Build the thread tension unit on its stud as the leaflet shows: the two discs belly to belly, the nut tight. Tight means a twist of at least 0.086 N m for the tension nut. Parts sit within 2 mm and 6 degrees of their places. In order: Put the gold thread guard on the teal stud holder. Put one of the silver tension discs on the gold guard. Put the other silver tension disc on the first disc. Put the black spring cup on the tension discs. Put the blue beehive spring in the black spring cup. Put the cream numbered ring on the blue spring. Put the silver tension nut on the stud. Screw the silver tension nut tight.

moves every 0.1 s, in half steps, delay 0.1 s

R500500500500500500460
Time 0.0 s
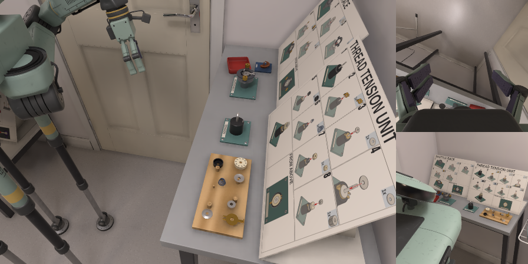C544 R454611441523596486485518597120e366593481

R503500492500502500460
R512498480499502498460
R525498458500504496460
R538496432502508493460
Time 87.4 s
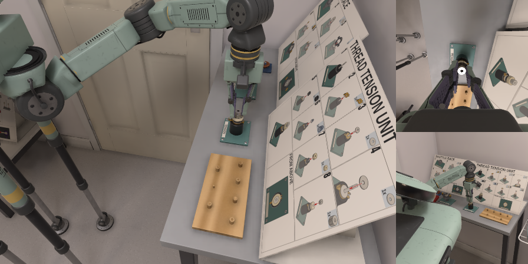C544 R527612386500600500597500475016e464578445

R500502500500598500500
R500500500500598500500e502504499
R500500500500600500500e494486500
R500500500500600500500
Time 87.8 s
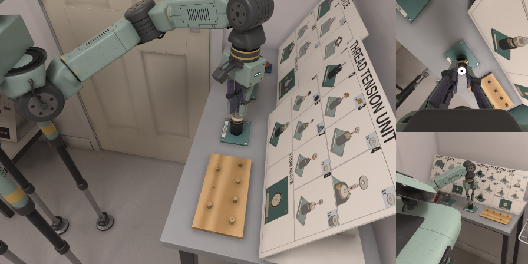C544 R527612386500600500546500411016e464577445

R500500500500600500500
R500500500500598500500e503508501
R500500500499600498500e494490502
R500500500499592498500
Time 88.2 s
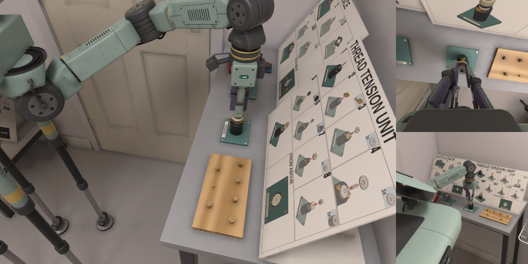C544 R527612386500600500482500402016e464578445

R500500500502558499500
hold
hold
R500500500500500500500
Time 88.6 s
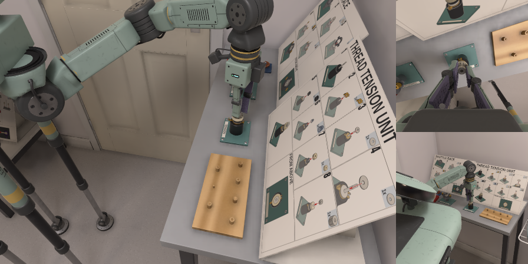C544 R527612386500600500449500414016e464578445

hold
R500500500500500500510
R500500500500500500508
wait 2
R500500500500498500500
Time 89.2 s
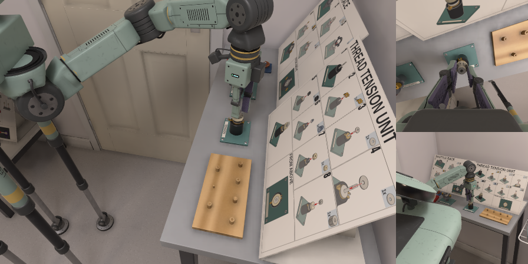C544 R527612386500600500449500414024e464578445

R500502500500484500500
R501502502500466500500
R501502502500436500500
R500500500500408500500
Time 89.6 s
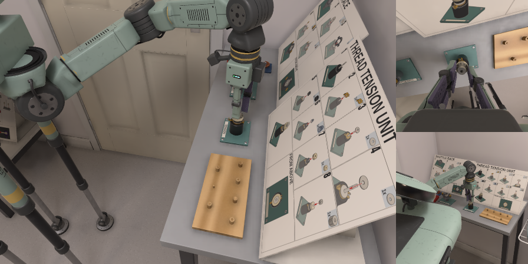C544 R527612386500600500460500408024e464577445

R499500498500398500500
R500500500500394500500e489472498
R500498500500394500500
R501498502499394498500
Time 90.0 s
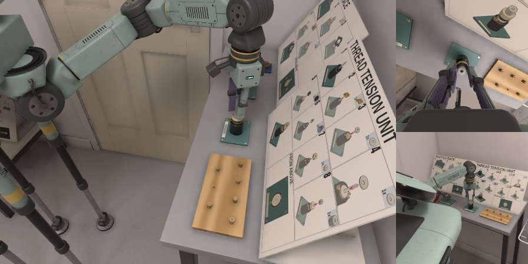C544 R527612386500600500531500405024e462573445

R501500502499394498500
R500500500500396500500
R500500500498394501500e500498500
R500500500498396501500
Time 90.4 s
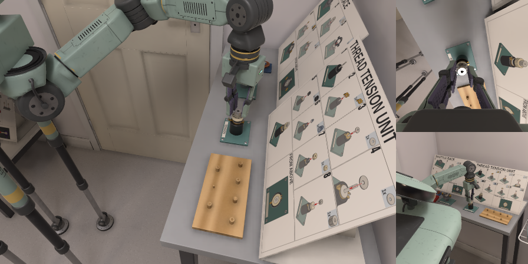C544 R527612386500600500590500457024e460567444

R500502500500396500500e500502500
R500498500500394500500e502502499
R500500500500396500500
R500500500500394500500e500500500
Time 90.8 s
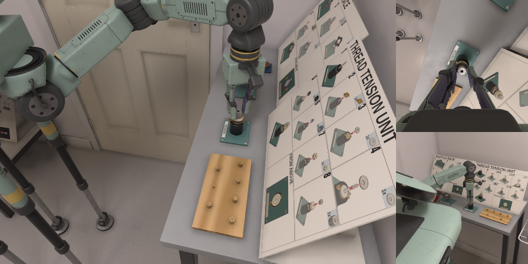C544 R527612386500600500594500533024e460568444

R500500500500394500500
R500502500500396500500e503506501
R500500500500396500500e503508503
R500500500500396500500
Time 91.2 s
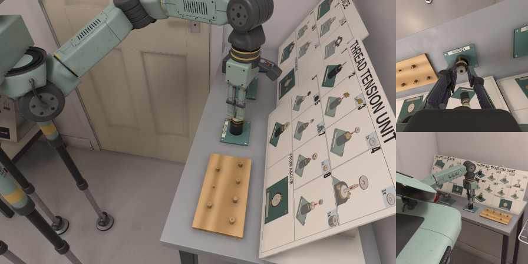C544 R527612386500600500532500595024e460568444

R500500500500396500500e500500500
R498500501500396500500e501504502
R500502500500396500500e503506501
R500498500500394500500e502502499
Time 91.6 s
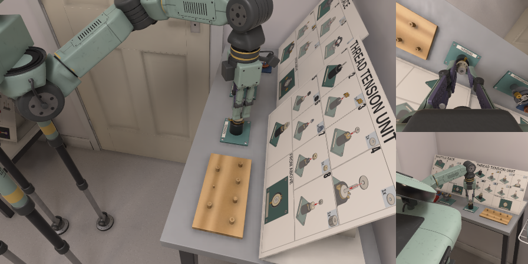C544 R527612386500600500465500594024e460568444

R499500498500396500500
R500500500500394500500e500500500
R500500500500396500500e503504501
R500500500500394500500
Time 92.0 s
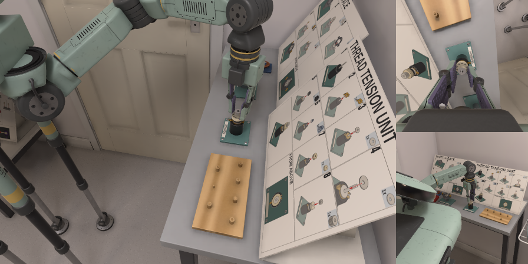C544 R527612386500600500408500540024e460567444

R499498498500394500500
R500500500500402500500e498500501
R500500500500440500500
hold
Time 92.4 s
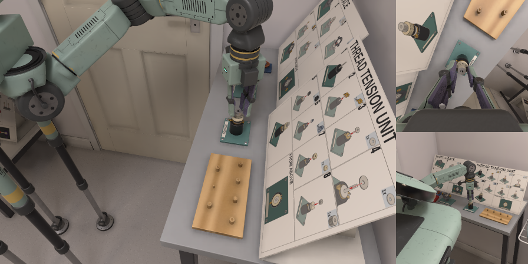C544 R527612386500600500409500459024e459566444

hold
R500500500
R501500502500500500487
hold
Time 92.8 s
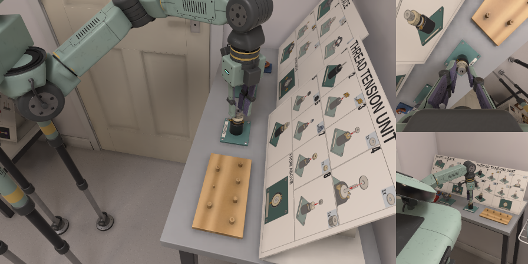C544 R527612386500600500410500456024e459566444

R500500500
hold
hold
hold
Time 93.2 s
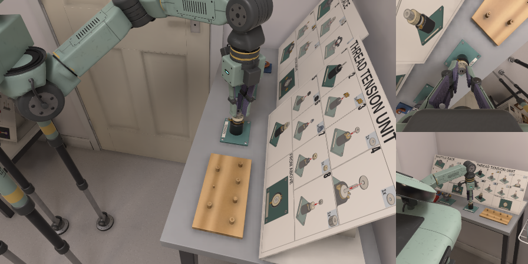C544 R527612386500600500410500456016e459566444

R502500499500502500500
R502500499500516500500
R500500500500534500500
R500500500499564498500e509522507
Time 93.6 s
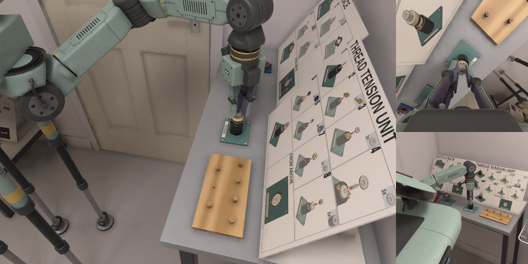C544 R527612386500600500408500460016e459566444

R500500500500592500500
R500500500500602500500
R500500500498606501500
R500500500498604501500
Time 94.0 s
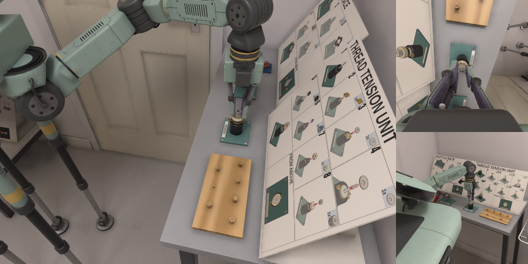C544 R527612386500600501402500521016e461571445

R500500500500606500500
R500500500500604500500
R500500500500604500500
R500500500500604500500e504508499
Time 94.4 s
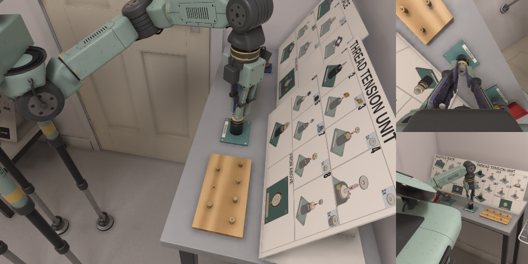C544 R527612386500600500446500584016e463576445

R500500500500602500500e501498497
R500500500500604500500
R500500500500606500500
R500500500500604500500e499494498
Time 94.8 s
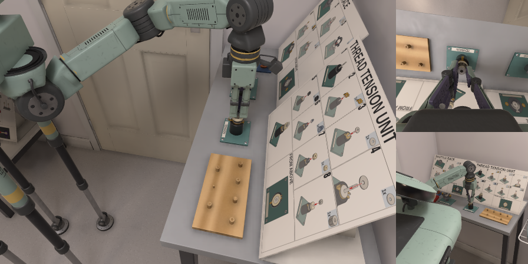C544 R527612386500600500522500598016e464577445

R500500500500606500500
R500500500500606500500
R500500500500604500500e500498500
R500500500500604500500e494486500
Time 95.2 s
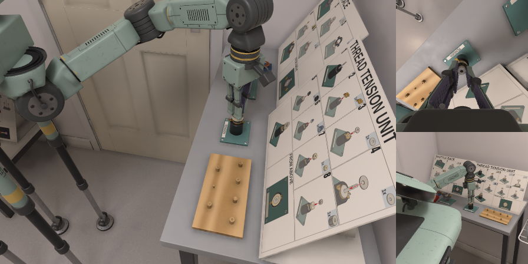C544 R527612386500600500585500552016e464578445

R500498500500606500500
R500498500500606500500
R500498500500606500500e497492499
R500498500500606500500
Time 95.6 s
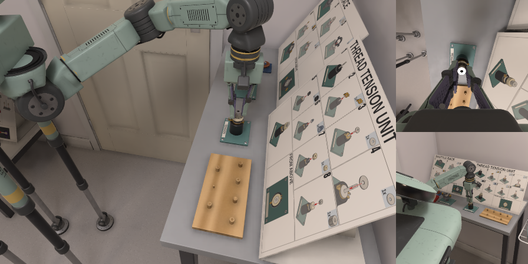C544 R527612386500600500597500477016e464578445

R501498502502602499500
R500498500500606500500e499494498
R500498500500604500500
R501498502499604498500e501504502
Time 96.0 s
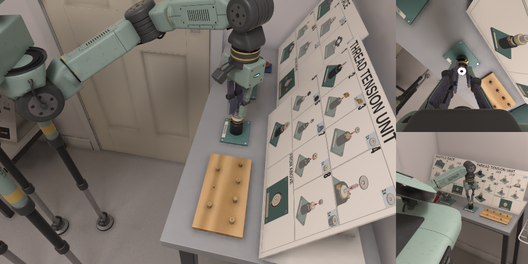C544 R527612386500600500551500414016e464577445

R501498502499604498500
R500498500502604499500e504508499
R500498500502598499500e497490499
R500498500500558500500
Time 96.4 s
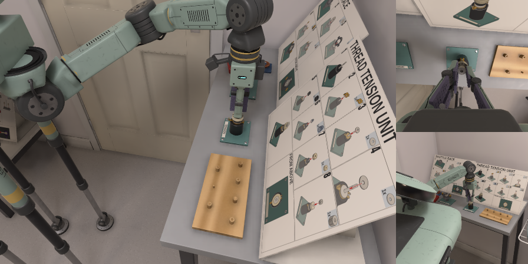C544 R527612386500600500474500404016e464579445

R501498502500522500500
hold
hold
R500498500499500498510
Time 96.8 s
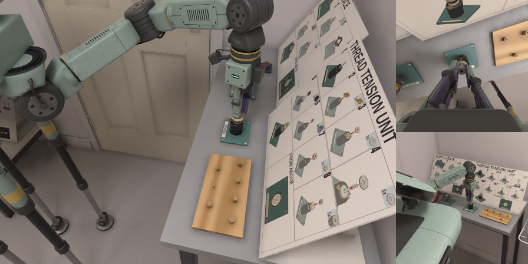C544 R527612386500600500449500414016e464578445

R500498500499500498508
hold
hold
R500502500501496502500
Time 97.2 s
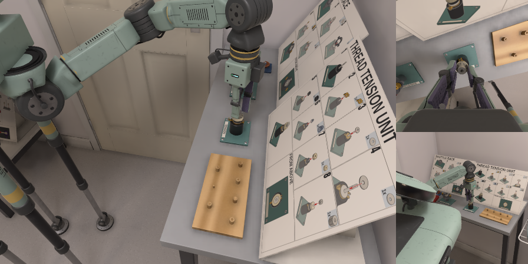C544 R527612386501600500449500414024e464578445

R500502500501484502500
R500502500500466500500
R500500500500436500500
R500500500500408500500
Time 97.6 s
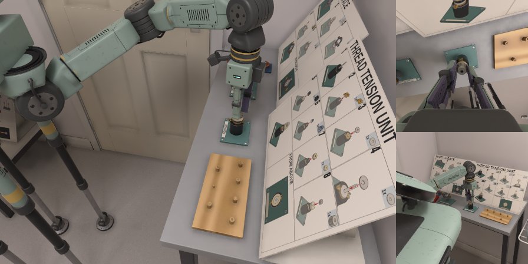C544 R527612386500600500461500408024e464577445

R502500499500398500500e489474498
R500500500500396500500
R500498500500396500500
R501500502500396500500
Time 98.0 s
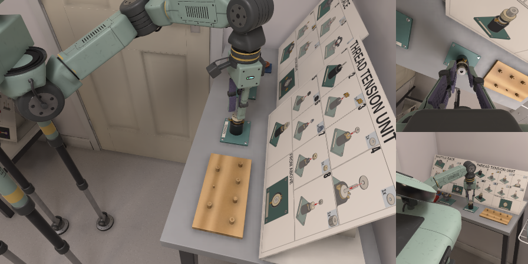C544 R527612386500600500542500409024e461571444

R501500502500396500500
R500500500500396500500e494490500
R500500500499394498500e498498501
R500500500500394500500
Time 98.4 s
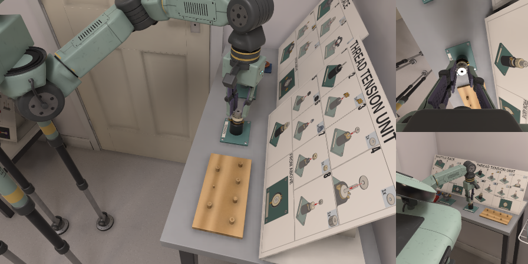C544 R527612386500600500590500457024e460568444

R500498500500396500500e500500500
R500498500500396500500
R500502500500396500500e498496501
R500500500500396500500e501508504
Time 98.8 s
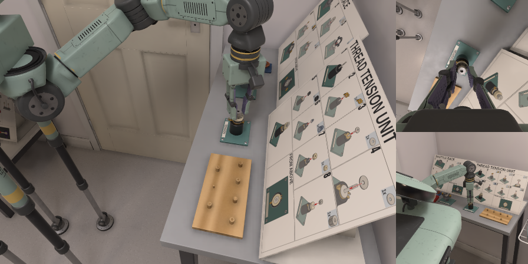C544 R527612386500600500594500535024e460567444

R500500500500396500500
R500500500500394500500e501504502
R498498501500392500500
R498502501500396500500e496496501
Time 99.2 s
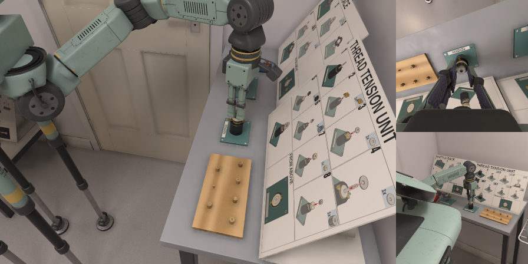C544 R527612386500600500541500591024e460568444

R500500500500394500500e501506502
R500500500500396500500
R500500500500394500500e500500500
R500500500500394500500e501504502
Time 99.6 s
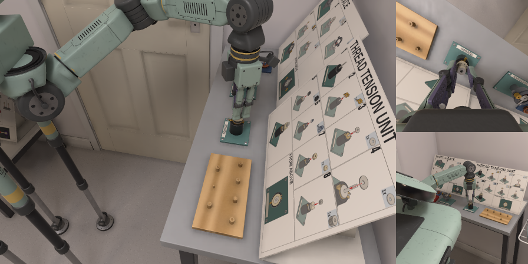C544 R527612387500600500454500589024e460567444

R500502500500396500500e500500500
R500500500500396500500e502502499
R499498498500394500500
R499500498500396500500e497490497
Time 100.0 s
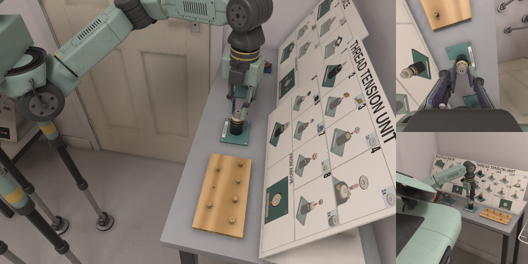C544 R527612387500600500408500539024e460568444

R500500500500398500500e503504501
R500500500500402500500
R500500500500440500500
R500500500500478500500
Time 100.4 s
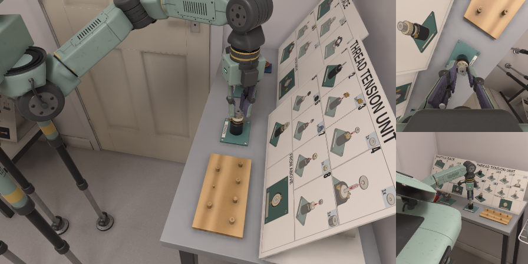C544 R527612386500600500407500464024e459566444

hold
hold
R500500500500500500487
hold
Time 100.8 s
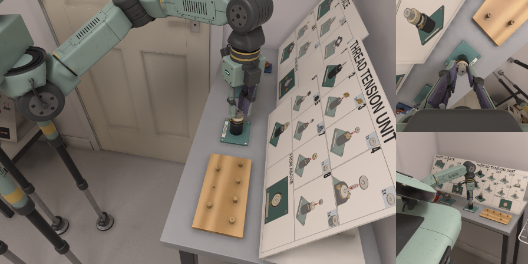C544 R527612386500600500411500455024e459566444

hold
hold
hold
hold
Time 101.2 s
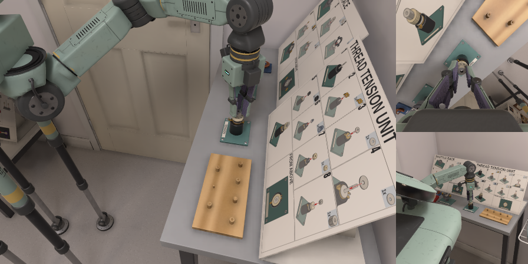C544 R527612386500600500411500455016e459566444

R500498500500502500500
R500498500500516500500
R500498500500534500500
R500498500500564500500
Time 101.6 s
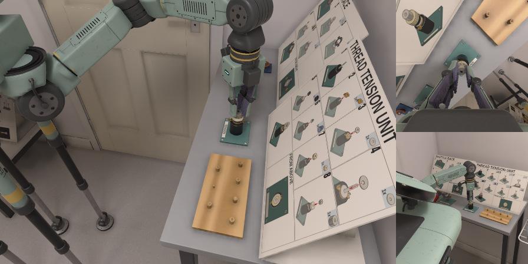C544 R527612386500600500407500463016e459567444

R500498500500590500500e511528506
R500498500500602500500
R500498500500604500500
R500498500500606500500
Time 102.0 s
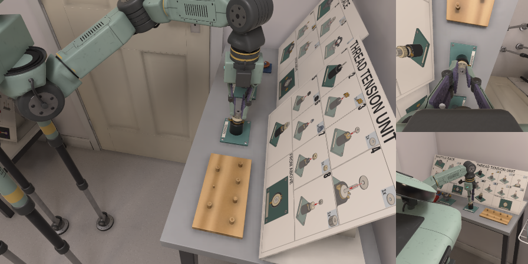C544 R527612386500600500402500519016e461571445

R500498500498606501500
R500498500498606501500
R500498500500602500500
R500498500499604498500
